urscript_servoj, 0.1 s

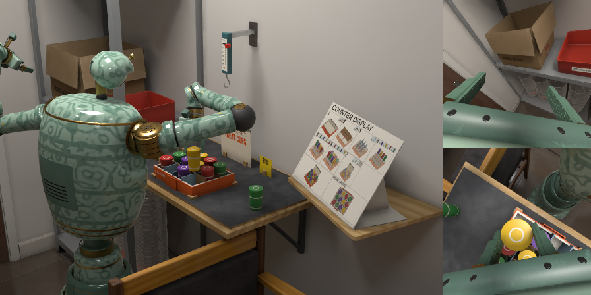R joints 114 46 -92 125 -110 133 1, 323 -206 183, -29 -19 -94, -53 85 0, 51. L joints 143 119 -52 115 131 -132 20, 185 632 423, 82 41 -41, 16 -83 -53, 110. Torso joints 304. Base. Camera -1296 -1654 1033, 72 59 -36, 63 -78 -1
servoj([1.9827, 0.8019, -1.5979, 2.1897, -1.9163, 2.3161, 0.0196]) # right
rq_move(138) # right
servoj([2.5029, 2.0785, -0.9053, 2.0124, 2.2869, -2.3028, 0.3438]) # left
rq_move(0) # left
set_torso([0.304])
set_base([0.000, 0.000, 0.0000])

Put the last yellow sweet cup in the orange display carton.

servoj([1.9225, 0.8045, -1.6014, 2.2130, -1.9370, 2.2660, 0.0737]) # right
rq_move(149) # right
servoj([2.5045, 2.0790, -0.9059, 2.0110, 2.2866, -2.3026, 0.3419]) # left
set_base([0.000, 0.000, 0.0001])
